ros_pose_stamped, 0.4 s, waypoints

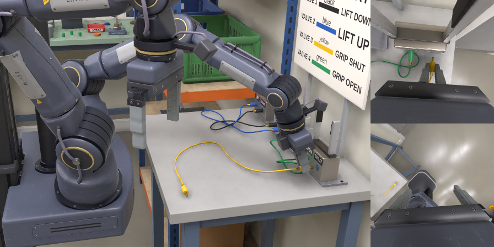R 182 -431 330, 0 0 -100, -60 -80 0, 110. L 613 -148 51, 35 -1 -94, 0 -100 1, 13. Base. Camera 66 -1150 663, 20 89 -41, 98 -22 1
right_pose: {position: {x: 0.1817, y: -0.4314, z: 0.3295}, orientation: {x: 0.948, y: -0.317, z: -0.001, w: 0.000}}
right_gripper: {position: 0.1100}
left_pose: {position: {x: 0.6126, y: -0.1479, z: 0.0507}, orientation: {x: 0.984, y: 0.003, z: 0.176, w: 0.004}}
left_gripper: {position: 0.0127}
base: {forward: 0.0000, left: 0.0000, turn_left: 0.000}

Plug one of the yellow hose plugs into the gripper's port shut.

right_pose: {position: {x: 0.1817, y: -0.4315, z: 0.3295}, orientation: {x: 0.948, y: -0.317, z: -0.001, w: 0.000}}
left_pose: {position: {x: 0.6141, y: -0.1478, z: 0.0490}, orientation: {x: 0.984, y: 0.001, z: 0.176, w: 0.004}}
left_gripper: {position: 0.0000}
base: {forward: -0.0001, left: -0.0001, turn_left: 0.000}
